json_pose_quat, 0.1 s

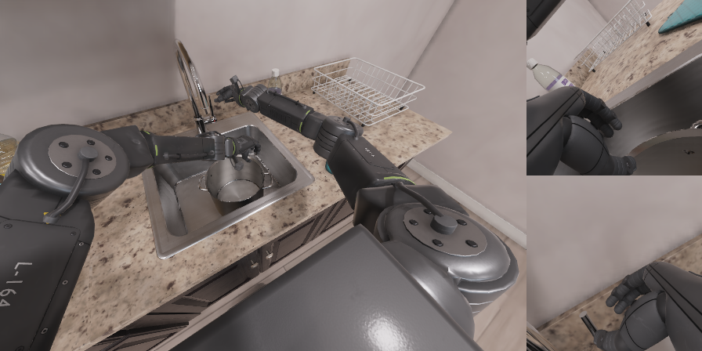R 786 -215 320, 53 76 -38, 82 -58 0, 28, tips 12 19 104, 18 59 105, 4 60 106, -10 60 102, -23 62 92. L 544 -237 198, 11 -29 -95, -34 89 -31, 32, tips 13 -17 105, 18 -61 105, 3 -61 105, -10 -62 102, -23 -64 92. Camera 121 -39 673, 53 -30 -79, -50 -87 0
{"right": {"position": [0.786, -0.215, 0.320], "rotation": [0.257, -0.737, -0.382, -0.495], "gripper": 0.028, "thumb": [0.012, 0.019, 0.104], "index": [0.018, 0.059, 0.105], "middle": [0.004, 0.060, 0.106], "ring": [-0.010, 0.060, 0.102], "little": [-0.023, 0.062, 0.092]}, "left": {"position": [0.544, -0.237, 0.198], "rotation": [0.028, -0.180, 0.971, -0.155], "gripper": 0.032, "thumb": [0.013, -0.017, 0.105], "index": [0.018, -0.061, 0.105], "middle": [0.003, -0.061, 0.105], "ring": [-0.010, -0.062, 0.102], "little": [-0.023, -0.064, 0.092]}}

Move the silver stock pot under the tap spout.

{"right": {"position": [0.786, -0.215, 0.319], "index": [0.018, 0.060, 0.105]}, "left": {"position": [0.544, -0.241, 0.178], "rotation": [0.029, -0.175, 0.972, -0.151], "ring": [-0.010, -0.063, 0.102], "little": [-0.023, -0.065, 0.092]}}
